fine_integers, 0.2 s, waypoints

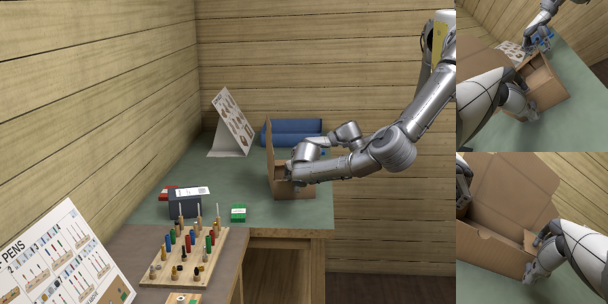R 580 -185 63, 48 8 -87, 87 3 48, 26, tips 15 21 122, 17 79 123, 7 47 80, -11 43 71. L 595 40 43, 16 -23 -96, -28 92 -26, 0, tips 18 -42 120, 19 -64 122, 7 -50 68, -11 -47 61. Base. Camera 500 1900 720, 17 -95 -27, -99 -16 -5
57963,-18458,6326,19175,20143,5816,2636,1481,2083,12206,1672,7943,12324,682,4734,8005,-1085,4328,7149,59474,4019,4342,-4505,29567,-3798,0,1843,-4199,12023,1883,-6401,12174,721,-5016,6816,-1107,-4666,6056,0,0,0

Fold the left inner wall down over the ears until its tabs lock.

58258,-18481,6081,19182,20149,5805,2466,1504,2124,12209,1674,7628,12518,682,4752,8003,-1087,4327,7159,59758,4000,4095,-4507,29576,-3805,0,2043,-5999,11323,2181,-4903,11376,727,-4904,6752,-1106,-4674,6059,20,-9,-5
